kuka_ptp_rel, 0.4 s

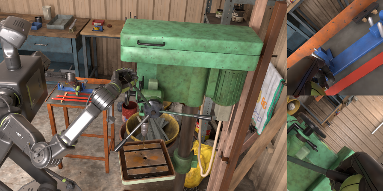R joints 74 38 -30 82 -65 66 49, 590 -134 1323, 81 58 1, -57 80 -16, 0, tips 17 52 119, 20 60 125, 5 46 122, -12 52 122, -28 53 109. L joints -48 35 38 95 14 -58 76, 114 659 728, 0 0 -100, -4 -100 0, 14, tips 17 -26 107, 18 -66 107, 6 -44 74, -10 -40 66, -21 -39 60. Torso joints 447. Base. Camera 634 -1088 1864, -1 84 -54, 100 4 4

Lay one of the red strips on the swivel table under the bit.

R: SET_middle({middle_x -0.2, middle_y -1.2, middle_z -0.5})
L: PTP_REL {A1 0.64, A2 1.29, A3 0.34, A4 -2.61, A5 1.41, A6 1.17, A7 -1.23}
L: GRIP(15.7)
L: SET_index({index_x -0.2, index_y -1.0, index_z 0.4})
